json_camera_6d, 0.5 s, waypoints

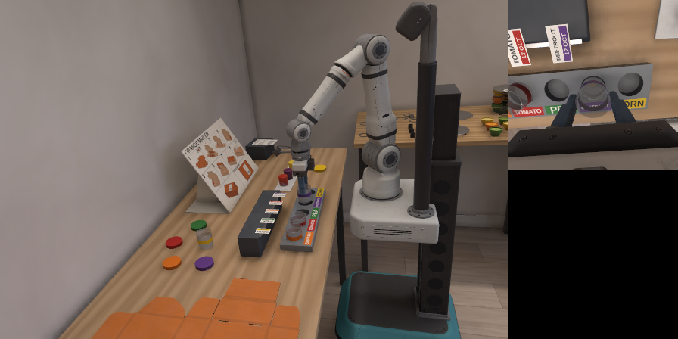R 183 69 1417, 13 91 39, 27 -42 87, 52. Base. Camera 730, -13 -91 -39
{"arm": {"position": [0.183, 0.069, 1.417], "rotation": [-0.954, 0.009, 0.298, 0.268, -0.416, 0.869], "gripper": 0.052}, "base": [0.000, 0.000, 0.000]}

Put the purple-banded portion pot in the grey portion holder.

{"arm": {"position": [0.186, 0.079, 1.421], "rotation": [-0.955, 0.009, 0.298, 0.268, -0.416, 0.869], "gripper": 0.050}, "base": [0.000, 0.000, 0.000]}
